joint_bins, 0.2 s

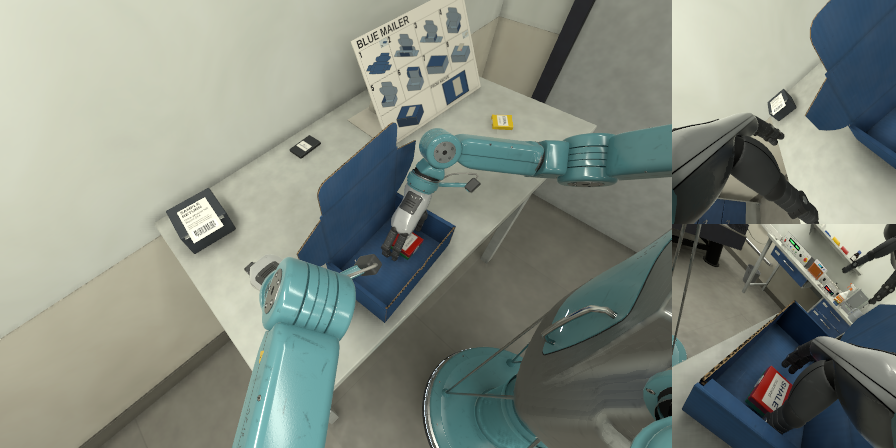R joints 46 7 -49 78 63 -77 -51, 443 33 32, 0 1 -100, -11 99 1, 82, tips 15 -2 125, 21 95 126, 4 95 126. L joints 65 78 -60 131 54 -75 60, 438 328 202, 0 1 -100, -100 -10 0, 96, tips 15 12 123, 21 -105 125, 4 -106 126. Torso joints 359. Base. Camera 215 364 675, 48 -32 -82, -66 -75 -10

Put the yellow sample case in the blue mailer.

137 130 132 144 132 113 144 219 128 128 128 128 128 128 128 128 128 128 128 128 128 128 128 128 255 128 128 128 128 128 128 128 128 128 128 128 128 128
